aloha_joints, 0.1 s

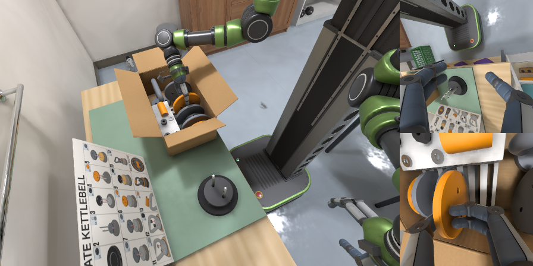R joints 26 2 84 53 -110 71, 429 -261 150, 0 30 -96, 1 -96 -30, 3, tips 0 -36 149, 12 -16 121, -12 -16 121. L joints 46 -14 125 -6 -97 -157, 265 389 264, -15 -40 -90, 30 85 -43, 70, tips 0 44 145, 12 -43 147, -12 -43 147. Torso joints 780. Base. Camera 575 333 776, -18 -52 -83, -92 40 -5
[0.799, -0.250, 2.187, -0.107, -1.701, -2.740, 0.55, 0.000, 0.044, 0.145, 0.012, -0.043, 0.147, -0.012, -0.043, 0.147, 0.460, 0.031, 1.462, 0.920, -1.915, 1.231, 0.02, 0.000, -0.036, 0.149, 0.012, -0.016, 0.121, -0.012, -0.016, 0.121, 0.780, 0.000, 0.000, 0.000]

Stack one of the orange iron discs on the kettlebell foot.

[0.799, -0.251, 2.184, -0.107, -1.698, -2.740, 0.56, 0.000, 0.044, 0.146, 0.012, -0.043, 0.147, -0.012, -0.043, 0.147, 0.375, -0.018, 1.749, 0.831, -1.976, 1.397, 0.00, 0.000, -0.011, 0.145, 0.012, -0.027, 0.109, -0.012, -0.027, 0.111, 0.781, 0.000, 0.000, 0.000]
